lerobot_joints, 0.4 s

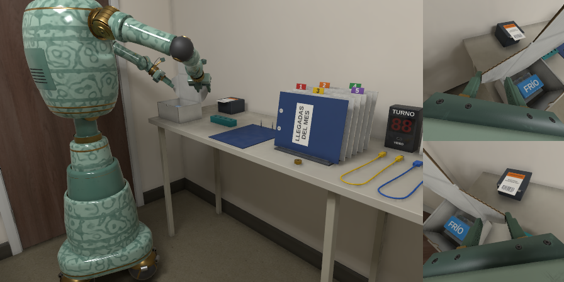R joints 45 66 -66 106 51 -32 -143, 524 -295 168, 68 33 -65, 43 -90 0, 50. L joints 85 21 -115 78 64 -15 -144, 591 7 166, 47 -59 -65, -78 -63 1, 50. Torso joints 420. Base. Camera -737 -1375 437, 73 60 -32, 63 -78 -5
{"right_j1.pos": 44.7, "right_j2.pos": 65.8, "right_j3.pos": -66.4, "right_j4.pos": 105.5, "right_j5.pos": 51.4, "right_j6.pos": -31.8, "right_j7.pos": -142.9, "right_grip.pos": 46, "left_j1.pos": 85.1, "left_j2.pos": 21.4, "left_j3.pos": -115.3, "left_j4.pos": 78.1, "left_j5.pos": 63.7, "left_j6.pos": -14.8, "left_j7.pos": -143.8, "left_grip.pos": 45, "t1.pos": 420.4, "forward.pos": 0.0, "left.pos": 0.0, "turn_left.pos": 0.0}

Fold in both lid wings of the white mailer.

{"right_j1.pos": 33.6, "right_j2.pos": 62.5, "right_j3.pos": -57.0, "right_j4.pos": 115.9, "right_j5.pos": 32.3, "right_j6.pos": -52.0, "right_j7.pos": -111.0, "right_grip.pos": 13, "left_j1.pos": 70.3, "left_j2.pos": 25.7, "left_j3.pos": -94.5, "left_j4.pos": 90.4, "left_j5.pos": 40.4, "left_j6.pos": -43.6, "left_j7.pos": -115.1, "left_grip.pos": 15, "t1.pos": 420.4, "forward.pos": 0.1, "left.pos": 0.1, "turn_left.pos": 0.0}
